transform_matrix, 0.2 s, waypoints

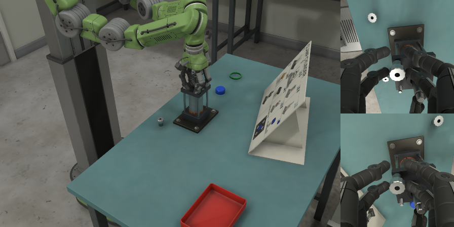R 598 -54 190, 1 0 -100, -99 13 0, 20, tips 18 -18 147, 18 18 147, -18 20 147, -18 -20 147. L 538 45 190, 0 0 -100, 99 -13 0, 21, tips 19 18 146, 18 -19 147, -18 -20 147, -18 21 147. Base. Camera 1219 -993 935, -49 62 -61, 81 59 -5
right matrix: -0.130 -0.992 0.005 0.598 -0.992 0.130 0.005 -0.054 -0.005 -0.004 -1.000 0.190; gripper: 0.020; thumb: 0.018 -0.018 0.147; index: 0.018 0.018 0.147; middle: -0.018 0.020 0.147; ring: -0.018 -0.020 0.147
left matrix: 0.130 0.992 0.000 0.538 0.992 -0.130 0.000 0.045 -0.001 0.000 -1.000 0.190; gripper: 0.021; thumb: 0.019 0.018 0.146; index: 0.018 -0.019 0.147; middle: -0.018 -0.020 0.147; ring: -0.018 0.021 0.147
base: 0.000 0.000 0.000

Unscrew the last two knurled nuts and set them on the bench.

right matrix: -0.207 -0.978 0.004 0.597 -0.978 0.207 0.004 -0.053 -0.005 -0.003 -1.000 0.190; gripper: 0.000; thumb: 0.018 -0.009 0.142; index: 0.018 0.002 0.140; middle: -0.018 0.004 0.140; ring: -0.018 -0.003 0.140
left matrix: 0.216 0.976 -0.001 0.541 0.976 -0.216 -0.001 0.045 -0.001 -0.001 -1.000 0.190; gripper: 0.010; thumb: 0.019 0.012 0.143; index: 0.018 -0.009 0.143; middle: -0.018 -0.010 0.143; ring: -0.018 0.010 0.143
